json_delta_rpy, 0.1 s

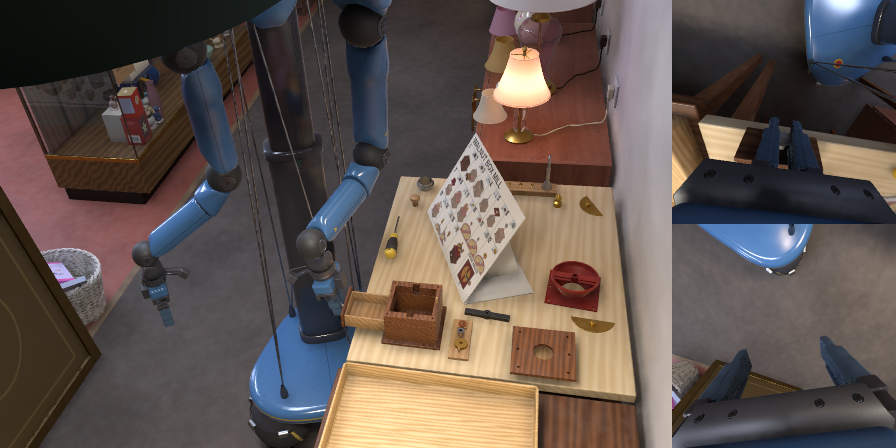R 132 -449 726, 0 0 -100, 98 22 0, 94. L 347 60 839, 7 21 -98, -93 36 1, 17. Base. Camera 1626 31 2111, -79 3 -61, 12 99 -10

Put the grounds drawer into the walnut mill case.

{"left": {"position": {"x": -0.1, "y": 0.2, "z": -4.2}, "grip": 0.00}}
